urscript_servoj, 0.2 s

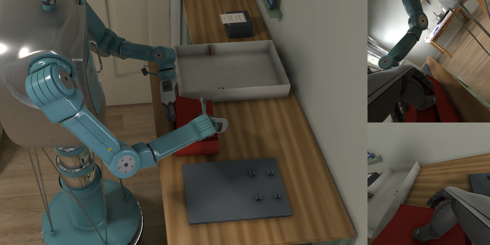R joints 31 13 -30 75 53 -56 46, 516 -24 881, -23 80 -56, 92 -2 -40, 68, tips 18 5 125, 21 89 125, 4 87 125. L joints 20 17 -36 102 -121 69 121, 378 6 883, 15 -21 -97, 5 98 -21, 16, tips 15 -31 124, 21 -62 125, 4 -63 126. Torso joints 386. Base. Camera 276 -1109 2049, 9 68 -73, 99 -12 1
servoj([0.5362, 0.2187, -0.5213, 1.3135, 0.9247, -0.9847, 0.7967]) # right
rq_move(74) # right
set_thumb([0.018, 0.005, 0.125]) # right
set_index([0.021, 0.089, 0.125]) # right
set_middle([0.004, 0.087, 0.125]) # right
servoj([0.3455, 0.2948, -0.6204, 1.7796, -2.1174, 1.2014, 2.1123]) # left
rq_move(212) # left
set_thumb([0.015, -0.031, 0.124]) # left
set_index([0.021, -0.062, 0.125]) # left
set_middle([0.004, -0.063, 0.126]) # left
set_torso([0.386])
set_base([0.000, 0.000, 0.0000])

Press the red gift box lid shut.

servoj([0.4706, 0.2301, -0.5247, 1.3676, 0.8823, -0.8788, 0.7446]) # right
rq_move(71) # right
set_thumb([0.011, 0.004, 0.124]) # right
set_index([0.021, 0.090, 0.125]) # right
set_middle([0.004, 0.088, 0.125]) # right
servoj([0.3426, 0.3022, -0.6190, 1.8225, -2.1138, 1.2420, 2.1680]) # left
rq_move(213) # left
set_thumb([0.015, -0.032, 0.124]) # left
set_middle([0.004, -0.062, 0.126]) # left
